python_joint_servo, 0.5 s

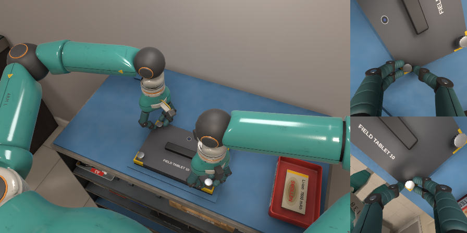R joints 141 65 -94 133 109 -74 136, 354 -99 53, 0 0 -100, 73 -68 0, 17, tips 0 -17 146, 12 17 147, -12 17 147. L joints 119 59 -73 110 -80 92 -134, 471 98 53, 1 0 -100, -85 52 -1, 17, tips 0 17 145, 12 -17 147, -12 -17 146. Torso joints 356. Base. Camera 64 -163 700, 55 27 -79, 41 -91 -4
right.servo_j([2.458, 1.135, -1.645, 2.328, 1.905, -1.292, 2.376])
right.gripper.move(0.017)
right.move_thumb(0.000, -0.017, 0.146)
right.move_index(0.012, 0.017, 0.147)
right.move_middle(-0.012, 0.017, 0.147)
left.servo_j([2.075, 1.035, -1.267, 1.914, -1.398, 1.606, -2.336])
left.gripper.move(0.017)
left.move_thumb(0.000, 0.017, 0.145)
left.move_index(0.012, -0.017, 0.147)
left.move_middle(-0.012, -0.017, 0.146)
torso.move(0.356)
base.move(0.000, 0.000, 0.000)

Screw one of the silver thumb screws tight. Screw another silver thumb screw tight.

right.servo_j([2.352, 1.151, -1.528, 2.334, 1.881, -1.361, 1.240])
right.gripper.move(0.024)
right.move_thumb(0.000, -0.021, 0.146)
right.move_index(0.012, 0.021, 0.147)
right.move_middle(-0.012, 0.021, 0.147)
left.servo_j([2.124, 1.038, -1.335, 1.912, -1.374, 1.557, -1.185])
left.gripper.move(0.024)
left.move_thumb(0.000, 0.021, 0.145)
left.move_index(0.012, -0.020, 0.147)
left.move_middle(-0.012, -0.020, 0.146)
